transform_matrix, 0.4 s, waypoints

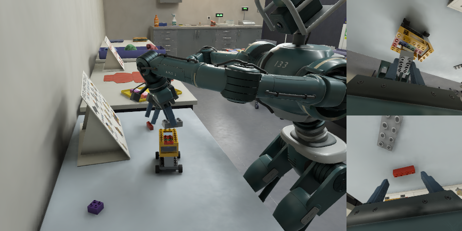R 515 -337 49, 33 7 -94, -18 98 0, 86. L 484 37 183, -34 -4 -94, 13 -99 -1, 30. Base. Camera 641 894 533, -18 -92 -36, -98 19 0
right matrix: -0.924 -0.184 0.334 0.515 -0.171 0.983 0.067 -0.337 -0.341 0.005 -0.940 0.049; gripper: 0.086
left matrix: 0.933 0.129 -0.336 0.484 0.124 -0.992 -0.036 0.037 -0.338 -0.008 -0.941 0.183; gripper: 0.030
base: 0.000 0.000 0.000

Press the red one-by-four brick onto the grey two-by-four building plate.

right matrix: -0.924 -0.187 0.333 0.515 -0.174 0.982 0.068 -0.336 -0.340 0.005 -0.940 0.049
left matrix: 0.934 -0.133 -0.331 0.484 -0.124 -0.991 0.050 -0.032 -0.335 -0.006 -0.942 0.162; gripper: 0.001
